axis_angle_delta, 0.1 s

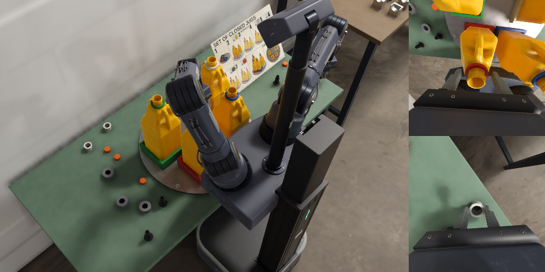R 224 -698 21, 0 0 -100, -53 -85 0, 36. L 270 91 346, -24 0 -97, 3 -100 0, 71. Base. Camera -463 775 1620, 42 -40 -81, -69 -72 0

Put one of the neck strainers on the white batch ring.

right position: 0.2 0.5 2.3; gripper: 0.0
left position: 0.2 0.1 2.4; rotation: -0.26 -0.97 0.00 1.0
base: 0.0 0.0 0.0
